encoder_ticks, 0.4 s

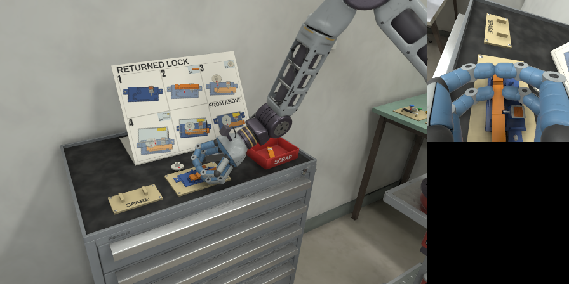R joints 51 41 120 -52 -48 88, 752 -402 39, 86 -14 -48, 0 -96 28, 0, tips 18 -10 128, 18 4 127, -18 13 131, -18 -13 131. Torso joints 490. Base. Camera 1059 246 525, -42 -77 -48, -88 48 1
2629,2515,3410,1459,1505,3054,0,18,-10,128,18,4,127,-18,13,131,-18,-13,131,490,0,0,2048

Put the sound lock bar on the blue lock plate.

2654,2527,3359,1308,1505,3290,0,18,-9,128,18,3,126,-18,4,127,-18,-4,126,490,0,0,2048
